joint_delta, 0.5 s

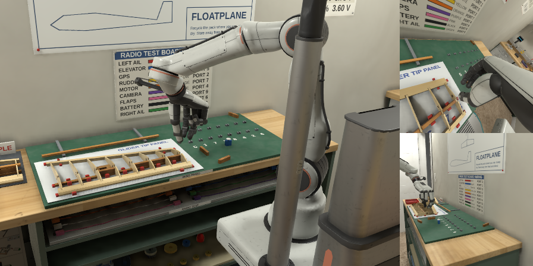R joints -35 1 116 -64 85 84, 499 140 101, -1 -1 -100, 51 -86 1, 23, tips 21 45 177, 34 88 178, 9 89 178, -14 57 94, -30 56 84. Torso joints 427. Camera -654 720 669, 80 -45 -40, -47 -88 4

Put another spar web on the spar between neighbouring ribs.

R563552458486607573501t500500500i500500500m500500499r500500499l500500500
